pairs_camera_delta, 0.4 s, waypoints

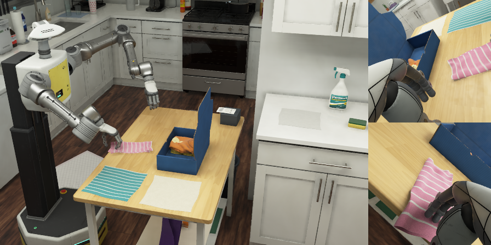R -420 130 2469, -3 89 45, 99 7 -7, 48, tips 13 19 134, 24 83 135, 6 83 135, -11 83 132. L -204 -103 2588, 0 89 45, -39 -42 82, 40, tips 14 -23 134, 25 -79 135, 7 -79 135, -11 -79 131. Base. Camera 1245, 0 -89 -45

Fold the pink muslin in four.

R: position x=-1 y=-7 z=+17 rotation rx=-0.2 ry=+7.3 rz=+4.2 grip=+1 thumb thumb_x=+0 thumb_y=+0 thumb_z=+0 index index_x=+0 index_y=+0 index_z=+0 middle middle_x=+1 middle_y=+0 middle_z=+0 ring ring_x=+0 ring_y=+0 ring_z=+0 | L: position x=+0 y=+0 z=+0 grip=-1 thumb thumb_x=+0 thumb_y=+0 thumb_z=+0 index index_x=+0 index_y=+0 index_z=+0 middle middle_x=+0 middle_y=+0 middle_z=+0 ring ring_x=+0 ring_y=+1 ring_z=+0 | base forward=+0 left=+0 turn_left=+0.0
